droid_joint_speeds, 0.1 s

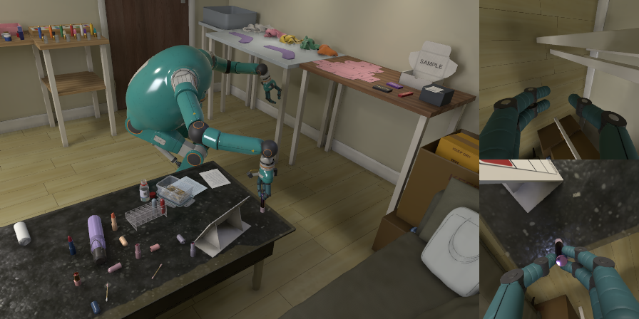R joints 59 77 -9 65 73 -90 -119, 553 -575 513, 1 2 -100, -40 92 2, 4, tips 0 -11 144, 12 12 147, -12 8 145. L joints 42 73 3 120 -134 87 74, 560 414 575, 47 19 -86, 67 56 48, 27, tips 0 23 145, 12 -21 146, -12 -21 146. Torso joints 158. Base. Camera 549 -1840 1438, -8 85 -51, 99 13 6

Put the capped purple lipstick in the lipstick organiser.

[0.00, 0.01, 0.00, 0.01, 0.00, -0.01, 0.00, 1.00, 0.000, 0.000, 0.000, 0.000, 0.000, 0.000, 0.000, 0.000, 0.000, 0.00, 0.00, 0.00, 0.00, 0.00, 0.00, 0.00, 0.78, 0.000, 0.000, 0.000, 0.000, 0.000, 0.000, 0.000, 0.000, 0.000, 0.000, 0.000, 0.000, 0.00]
